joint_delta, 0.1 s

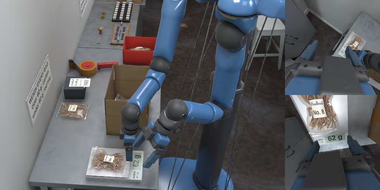R joints -44 19 73 0 -92 70, 417 111 911, 0 0 -100, -43 -90 0, 94. L joints 21 -11 136 11 -92 -16, 442 304 1102, 57 1 -82, 1 -100 0, 94. Torso joints 829. Base. Camera 773 1099 2112, -29 -71 -64, -93 36 2

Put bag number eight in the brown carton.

R519537435449544493500 L500501498500500500501 B500500500
